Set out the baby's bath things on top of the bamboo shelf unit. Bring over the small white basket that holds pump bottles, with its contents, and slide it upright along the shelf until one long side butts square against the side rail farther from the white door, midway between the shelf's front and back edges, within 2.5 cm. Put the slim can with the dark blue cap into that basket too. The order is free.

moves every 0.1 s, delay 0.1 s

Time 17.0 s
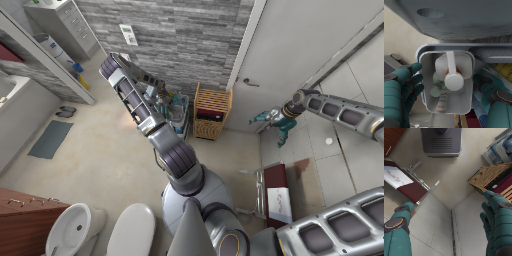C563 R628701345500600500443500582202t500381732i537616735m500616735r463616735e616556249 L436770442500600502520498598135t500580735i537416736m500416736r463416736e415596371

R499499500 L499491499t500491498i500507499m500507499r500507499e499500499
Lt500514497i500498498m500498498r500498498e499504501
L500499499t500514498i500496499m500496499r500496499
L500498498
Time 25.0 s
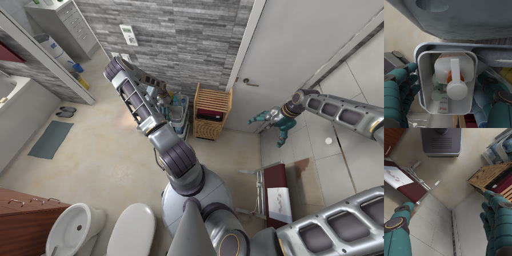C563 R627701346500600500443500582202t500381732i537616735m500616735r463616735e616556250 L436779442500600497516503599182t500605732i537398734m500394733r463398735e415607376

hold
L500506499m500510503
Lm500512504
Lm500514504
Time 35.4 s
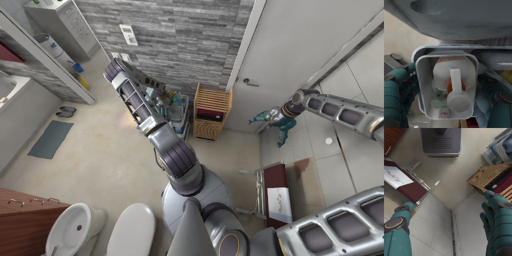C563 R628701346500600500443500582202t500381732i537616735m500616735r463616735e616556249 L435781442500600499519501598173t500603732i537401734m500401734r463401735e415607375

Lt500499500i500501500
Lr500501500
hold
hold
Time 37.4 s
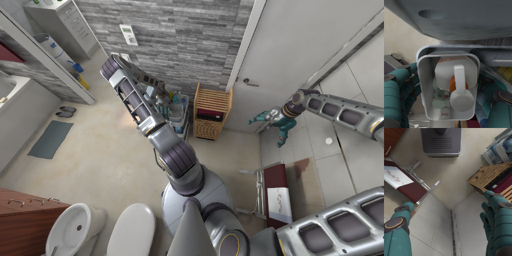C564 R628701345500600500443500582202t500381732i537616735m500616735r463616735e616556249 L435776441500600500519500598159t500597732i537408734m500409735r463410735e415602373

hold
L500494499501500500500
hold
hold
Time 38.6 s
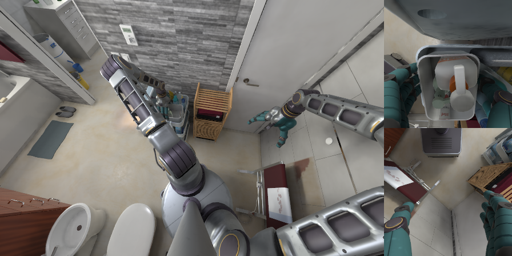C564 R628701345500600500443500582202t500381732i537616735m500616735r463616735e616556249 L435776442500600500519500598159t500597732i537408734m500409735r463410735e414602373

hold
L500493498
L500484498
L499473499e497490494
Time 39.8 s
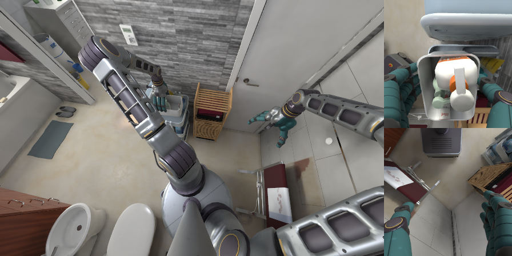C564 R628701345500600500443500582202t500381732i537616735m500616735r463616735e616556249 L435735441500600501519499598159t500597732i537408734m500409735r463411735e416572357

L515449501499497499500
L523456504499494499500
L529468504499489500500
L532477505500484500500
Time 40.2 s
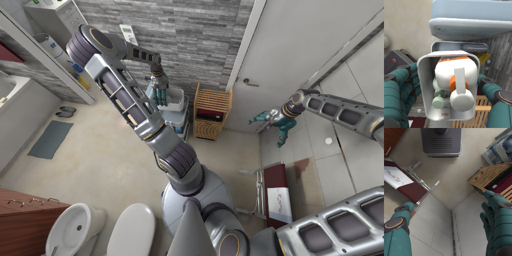C563 R628701346500600500443500582202t500381732i537616735m500616735r463616735e616556249 L442717443500600501512499599159t500597732i537408734m500409735r463411735e421563354

L537485506500483500500
L539489506500483500500
L543491506500483500500
L544493506500483500500
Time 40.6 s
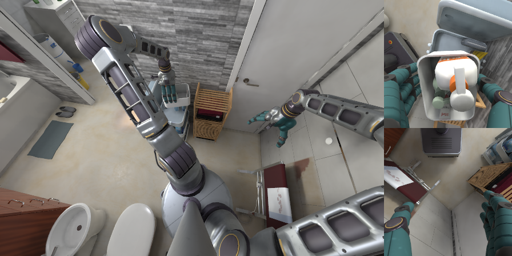C564 R627701345500600500443500582202t500381732i537616735m500616735r463616735e616556249 L459713446500600500484500599159t500597732i537408734m500409735r463411735e430561359

L546494506501484500500
L546494506501484500500e518509519
L545493506501484500500e518510519
L545493507501483500500e521509519
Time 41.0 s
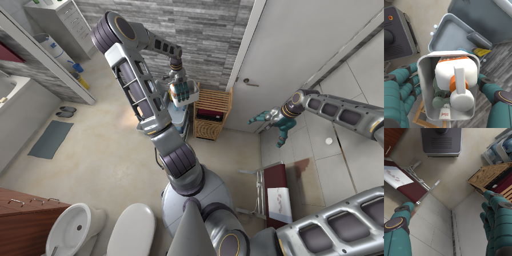C564 R627701345500600500443500582202t500381732i537616735m500616735r463616735e615556249 L478713449500600500458500591159t500597732i537408734m500409735r463411735e439563366

L545493507501483500500e524509519
L545494506501484500500e525509518
L545494506501484500500e525510518
L546493506501484499500e525510518
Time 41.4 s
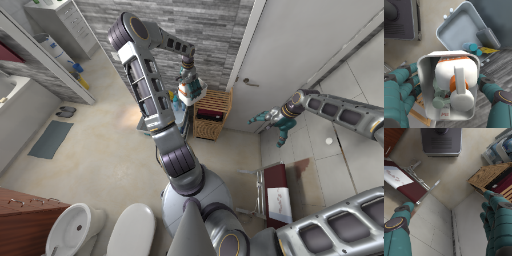C564 R627701345500600500443500582202t500381732i537616735m500616735r463616735e615556248 L498712453500600500435500576159t500597732i537408734m500409735r463411735e449566373

L545494506501484500500
L545494506502484500500
L545494507502483500500
L545493506501483500500
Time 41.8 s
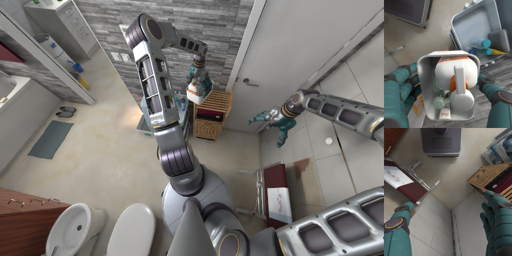C564 R627701345500600500443500582202t500381732i537616735m500616735r463616735e615556248 L518713456500600500417500556159t500597732i537408734m500409735r463411735e461569379

L545493506501484500500
L544495506501484499500
L537500504501486499500
L529506503502489500500
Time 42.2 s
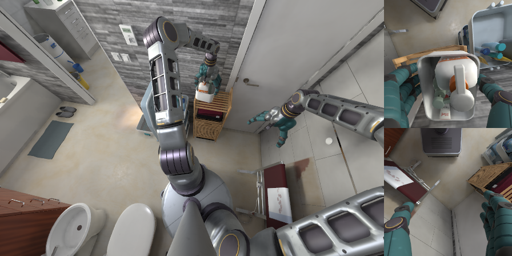C564 R627701345500600500443500582202t500381732i537616735m500616735r463616735e615556248 L535713459500600500406500534159t500597732i537408734m500409735r463411735e471573383

L518516502502494500500e514521513
L509525500e507525514
L501530499e504523512
L500529498e504522511
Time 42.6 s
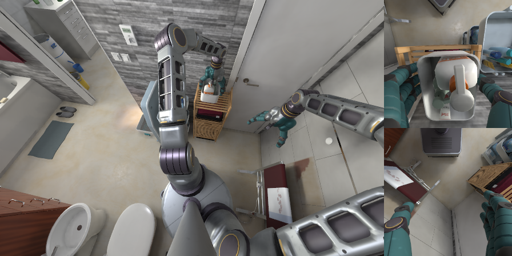C564 R627701345500600500443500582202t500381732i537616735m500616735r463616735e615556248 L545723461499600500403499523159t500597732i537408734m500409735r463411735e478583389

L499523497e504518509
L498515498e503515507
L499504498e502508504
Le503506503
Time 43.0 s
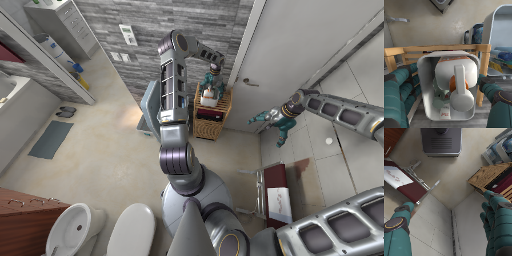C564 R627701345500600500443500582202t500381732i537616735m500616735r463616735e615556248 L545735461500600501403500523159t500597732i537408734m500409735r463411735e479588391

hold
hold
hold
hold
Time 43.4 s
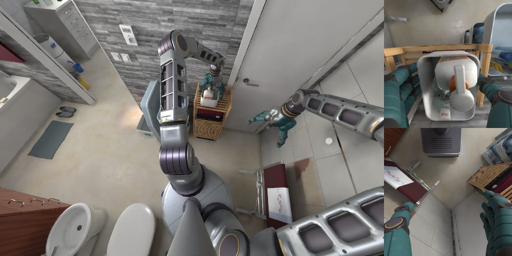C564 R627701345500600500443500582202t500381732i537616735m500616735r463616735e615556248 L545735461500600501403500524159t500597732i537408734m500409735r463411735e478588391

hold
hold
hold
hold
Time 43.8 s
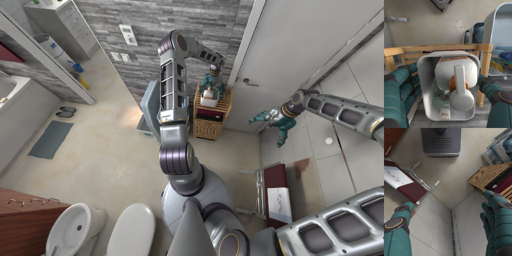C564 R627701345500600500443500582202t500381732i537616735m500616735r463616735e615556248 L545735461500600501403500524159t500597732i537408734m500409735r463411735e478588391

hold
hold
hold
L499500498499499500500
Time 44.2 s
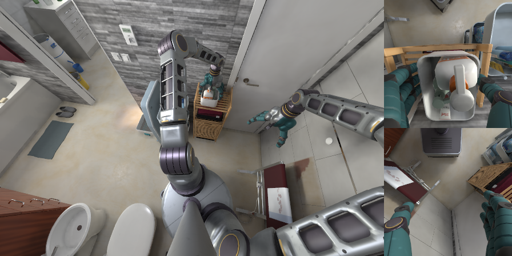C564 R627701345500600500443500582202t500381732i537616735m500616735r463616735e615556248 L545735461500600501403500524159t500597732i537408734m500409735r463411735e478588391

L499505498
L499508499
L499506499
L493500499
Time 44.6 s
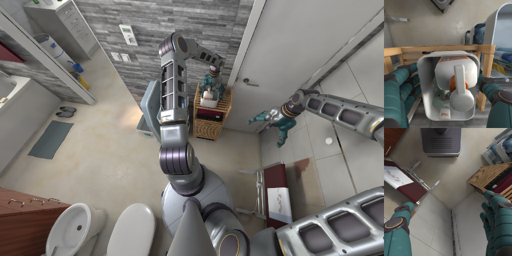C564 R627701345500600500443500582202t500381732i537616735m500616735r463616735e615556248 L545740461500600500403500523159t500597732i537408734m500409735r463411735e479591393

L486497500
L481497502
L480496502
L483498502
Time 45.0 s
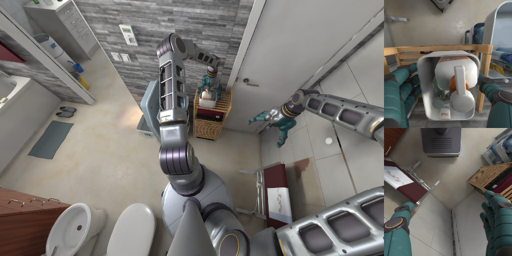C564 R627701345500600500443500582202t500381732i537616735m500616735r463616735e615556249 L540740462502600500403502523159t500597732i537408734m500409735r463411735e476591393

L486498501
L490498500
L491498500
L491498500
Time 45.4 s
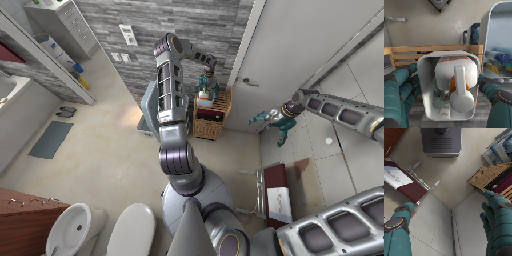C563 R627701345500600500443500582202t500381732i537616735m500616735r463616735e615556249 L534740463501600500403501523159t500596732i537408734m500409735r463410735e472590392

L491498500
hold
Li500517502r500513501
hold
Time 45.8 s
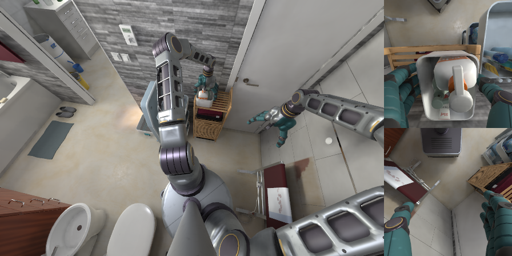C564 R627701345500600500443500582202t500381732i537616735m500616735r463616735e615556249 L533740464501600500403501523159t500595733i537406734m500407734r463409734e472590392

R499498498
hold
hold
hold
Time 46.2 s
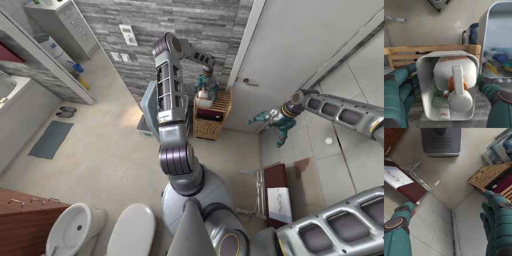C564 R627701345500600500443500582202t500381732i537616735m500616735r463616735e614556249 L533740464501600500403501523159t500594733i537406734m500407734r463408734e472590392

L494500499t500484501i500514502m500511501r500510501
Lt500495501i500505501m500504501r500503501
Lt500501500i500499500m500499500r500499500
Lt500502500
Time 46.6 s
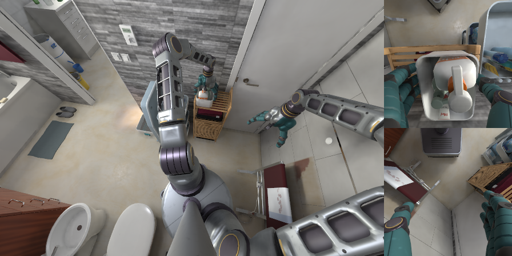C563 R627701345500600500443500582202t500381732i537616735m500616735r463616735e615556249 L533740464501600500403501523161t500594733i537404734m500405734r463407734e472590392

Lt500503500i500500501m500500501r500499500
Lt500503500i500500501m500500501
L497499499t500506500i500498501m500497501r500496501
Lt500510500i500493501m500493501r500493501
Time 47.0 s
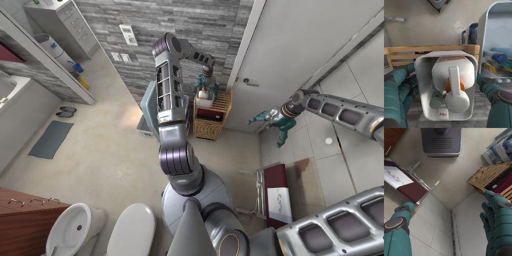C563 R627701345500600500443500582202t500381732i537616735m500616735r463616735e615556249 L532740464501600500403501523167t500597733i537400734m500401734r463403734e472590392

Lt500511499i500493501m500492500r500492501
R499498499 Li500494500m500494500r500494500
Li500499500m500499500
Li500502500r500499500
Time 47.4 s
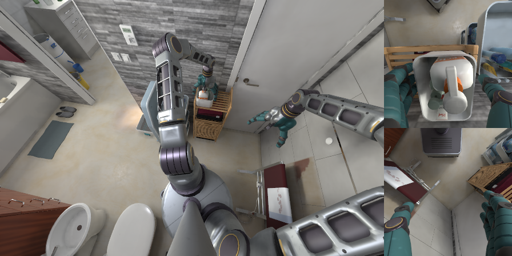C564 R627701345500600500443500582202t500381732i537616735m500616735r463616735e615556249 L532740464500600500403500523187t500608732i537392734m500392734r463393734e472590392

L500497498r500501500
L502490499r500501500
L505481499
R500498498 L504469499
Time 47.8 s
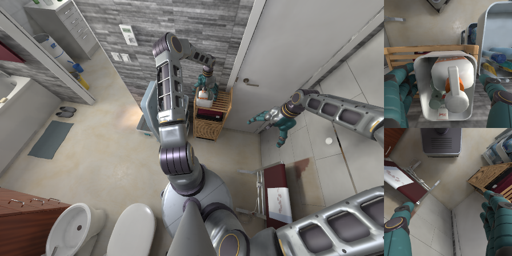C564 R627701345500600500443500582202t500381732i537616735m500616735r463616735e615556249 L532738464500600500403500523188t500609731i537394734m500393734r463394734e473588391

L501461498
L500452499
L500448499
L500449499e497485492
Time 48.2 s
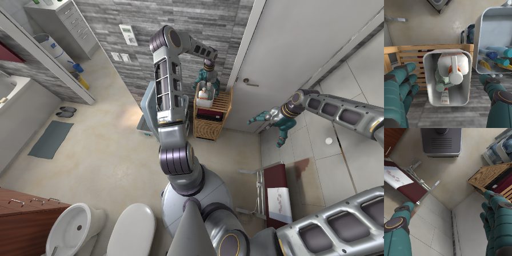C564 R627701345500600500443500582202t500381732i537616735m500616735r463616735e615556249 L533721464500600501403500523188t500610731i537394734m500393734r463394734e471577386

L499455498
L499466499
L501476499
L501488499
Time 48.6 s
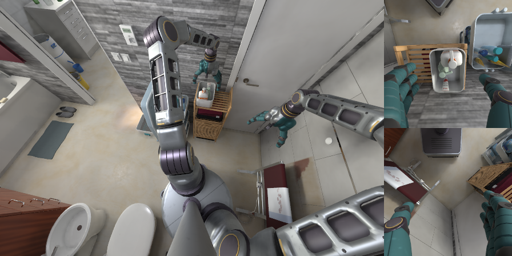C563 R627702346500600500443500582202t500381732i537616735m500616735r463616735e615556249 L533705464500600501403500523188t500610731i537394734m500393734r463394734e470571382

hold
L499498498
hold
hold
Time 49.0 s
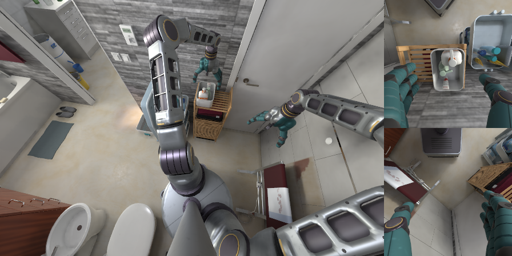C564 R627702345500600500443500582202t500381732i537616735m500616735r463616735e615556249 L533703464500600500403500523188t500610731i537394734m500393734r463394734e470571382

L500498498
hold
L501498498
hold
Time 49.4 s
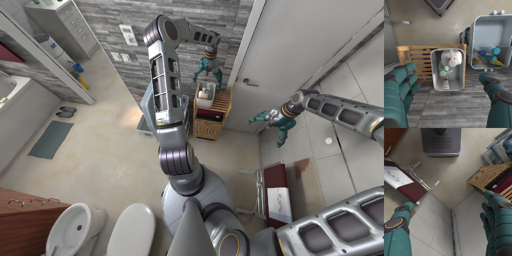C563 R627702345500600500443500582202t500381732i537616735m500616735r463616735e615556249 L533703464500600500403500523188t500610731i537394734m500393734r463394734e470571382

hold
hold
hold
hold
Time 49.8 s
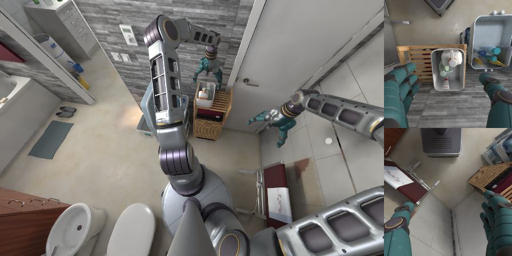C563 R627702345500600500443500582202t500381732i537616735m500616735r463616735e615556249 L533703464500600500403500523188t500610731i537394734m500393734r463394734e470571382

hold
hold
hold
hold
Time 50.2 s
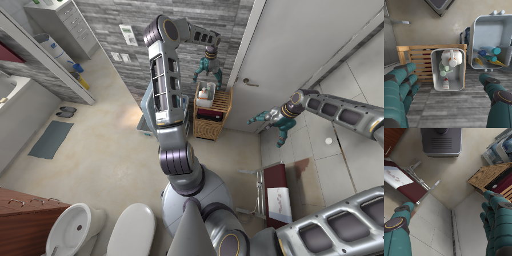C563 R627702345500600500443500582202t500381732i537616735m500616735r463616735e615556249 L533703464500600500403500523188t500610731i537394734m500393734r463394734e470571382

hold
L490498498500497500500t500498500i500502500m500502500r500502500
L479498499500493500500t500492500i500508500m500508500r500508500
L467497500500490499500t500488500i500512500m500512500r500512500
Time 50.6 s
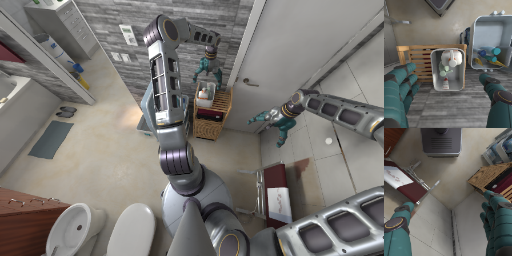C564 R627702345500600500443500582202t500381732i537616735m500616735r463616735e615556249 L530703464500600500402500520185t500608732i537395734m500395734r463396734e468570381

L459497500500487499500t500490500i500512500m500512500r500512500
L452498500500485500500t500493500i500512500m500512500r500512500
L450498500500484500500t500495500i500512500m500512500r500512500
L450497500499484500500t500494500i500512500m500512500r500512500
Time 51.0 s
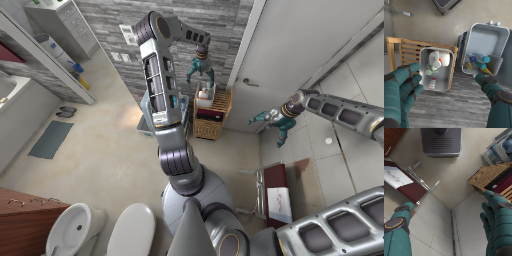C563 R627701345500600500443500582202t500381732i537616735m500616735r463616735e615556249 L513703465500600501400500499157t500596732i537411734m500411734r463412734e461565376

L449498500499484500500t500492500i500512500m500512500r500512500e482501495
L452501500500483500500t500491500i500513500m500512500r500513500e483503497
L455505500500484501500t500490500i500512500m500512500r500512500
L462512500500486501500t500490500i500512500m500512500r500512500
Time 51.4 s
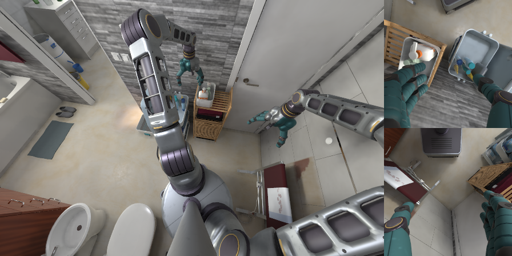C563 R627701345500600500443500582202t500381732i537616735m500616735r463616735e615556249 L492704465501600501404501473133t500588732i537427734m500426734r463427734e454563373

L469519499500488501500t500489500i500512500m500512500r500512500
L477528499500493501500t500489500i500512500m500512500r500512500
L484533499t500488500i500512500m500512500r500512500
L490537499t500489500i500512500m500512500r500512500
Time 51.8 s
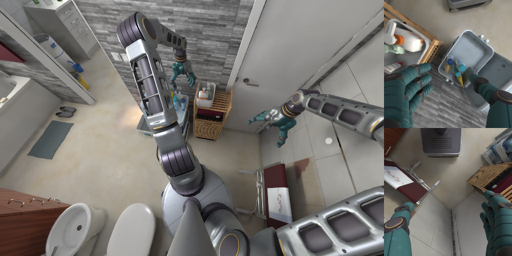C563 R627701346500600500443500582202t500381732i537616735m500616735r463616735e615556249 L479714466501600500409500460106t500576732i537442734m500441734r463442734e451569376

L496539498t500489500i500512500m500512500r500511500
L500539498501500500500t500488500i500505500m500505500r500505500
L501539498t500488500i500504500m500505500r500504500e499527516
L501537498t500488500e499527515
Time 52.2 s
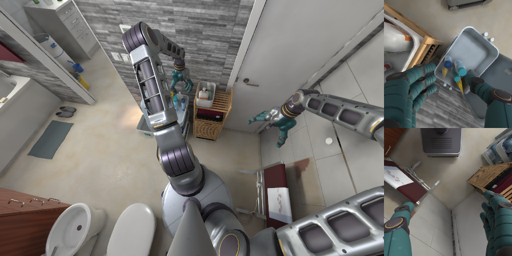C564 R627701345500600500443500582202t500381732i537616735m500616735r463616735e615556249 L477732466501600499409500459081t500562732i537453734m500452734r463453734e450579382

L500535498t500488500e501525513
L500527498t500498500i500502500m500502500r500502500e502521511
L500518498t500493498i500505499m500505499r500505499e502515508
L500506499t500496500i500501500m500501500r500501500e501508504
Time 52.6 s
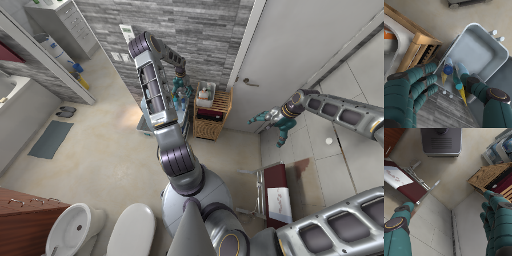C564 R627701345500600500443500582202t500381732i537616735m500616735r463616735e615556248 L477747466500600499409500459068t500552732i537455734m500455734r463455734e450587386

L501500498t500494499i500501500m500501500r500501500
Lt500500501i500498501m500498501r500498501
Lt500500501
hold
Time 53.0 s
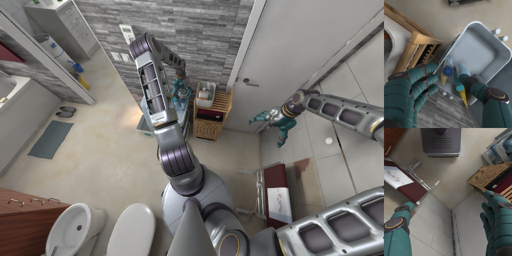C563 R627701345500600500443500582202t500381732i537616735m500616735r463616735e615556249 L478748466500600500409501459063t500548732i537456735m500456735r463456735e450587386

Lt500499500i500499500m500499500r500499500
hold
hold
hold
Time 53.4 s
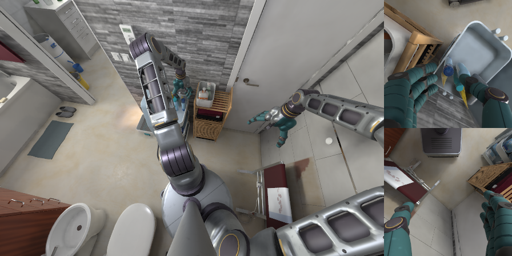C564 R627701345500600500443500582202t500381732i537616735m500616735r463616735e615556249 L478748466501600500409501460064t500548732i537455735m500455735r463455735e450587386

hold
hold
hold
hold
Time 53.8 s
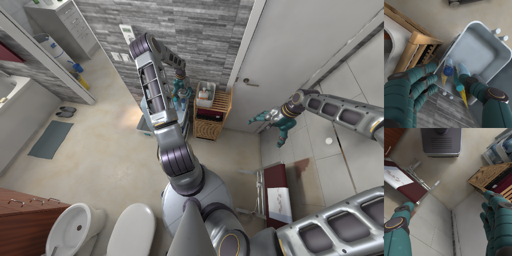C564 R627701345500600500443500582202t500381732i537616735m500616735r463616735e615556249 L478748466501600500409501460064t500548732i537455735m500455735r463455735e450587386

hold
hold
hold
hold
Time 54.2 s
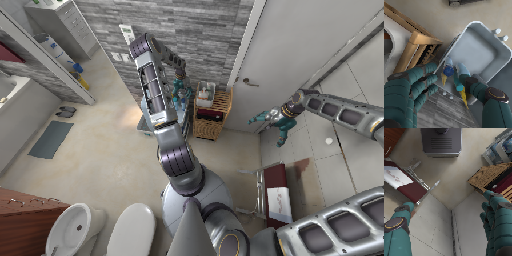C564 R627701345500600500443500582202t500381732i537616735m500616735r463616735e615556249 L478748466501600500409501460064t500548732i537455735m500455735r463455735e450587386

hold
hold
hold
hold
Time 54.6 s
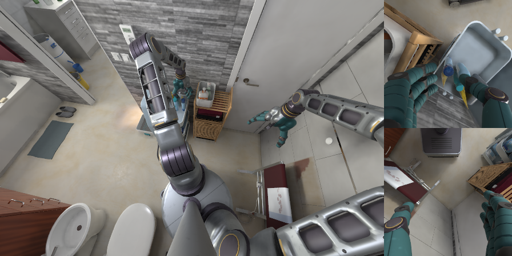C564 R627701345500600500443500582202t500381732i537616735m500616735r463616735e615556249 L478748466501600500409501460064t500548732i537455735m500455735r463455735e450587386

hold
hold
hold
hold
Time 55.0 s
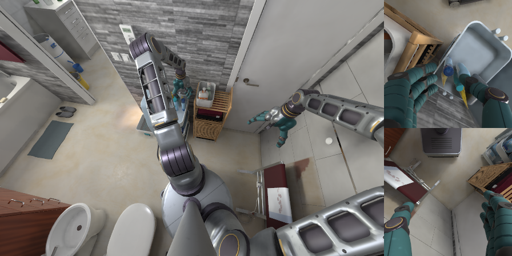C564 R627701345500600500443500582202t500381732i537616735m500616735r463616735e615556249 L478748466501600500409501460064t500548732i537455735m500455735r463455735e450587386

hold
hold
hold
L499506498
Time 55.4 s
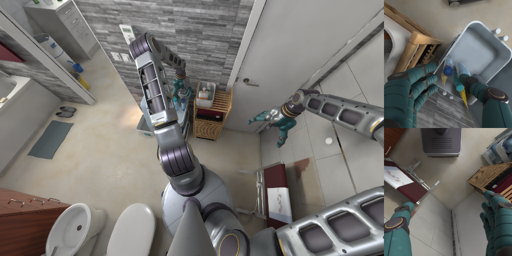C564 R627701345500600500443500582202t500381732i537616735m500616735r463616735e615556249 L478748466501600500409501460064t500548732i537455735m500455735r463455735e450587386

L498514497500501501500
L498518496
L499516498
L499516498
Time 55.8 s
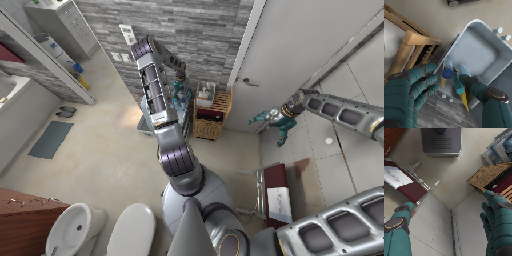C564 R627701345500600500443500582202t500381732i537616735m500616735r463616735e615556249 L477755465500600500408500460064t500548732i537455735m500455735r463455735e450592388

L500515498
L500514498
L500513498
L499506499
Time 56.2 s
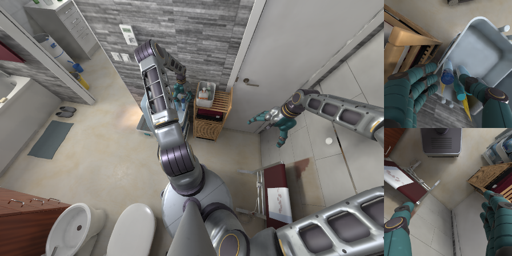C564 R627701345500600500443500582202t500381732i537616735m500616735r463616735e615556249 L477763465500600499408500460064t500548732i537455735m500455735r463455735e451597390

L499500499
hold
hold
hold
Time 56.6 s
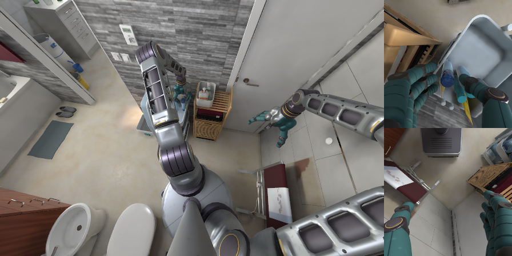C563 R627701345500600500443500582202t500381732i537616735m500616735r463616735e615556249 L477764465500600500408500460064t500548732i537455735m500455735r463455735e451597390

hold
hold
L499498499
hold
